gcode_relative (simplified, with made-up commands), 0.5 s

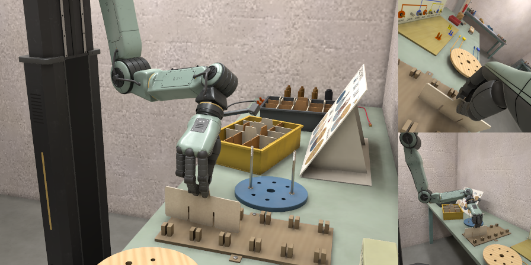R 509 -267 102, 0 -7 -100, 1 -100 7, 0, tips 20 46 149, 31 66 150, 8 65 150, -13 49 79. Base. Camera 912 -1110 541, -42 85 -31, 90 44 0

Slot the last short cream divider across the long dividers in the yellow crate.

G91 G1 X0.0 Y0.0 Z51.5 A0.0 B0.0 C0.0 S0.0
M100 (thumb) 0.9 5.3 -2.4
M100 (index) -0.9 -3.4 -1.6
M100 (middle) -0.5 -2.6 -1.5
M100 (ring) 0.0 0.1 -6.5
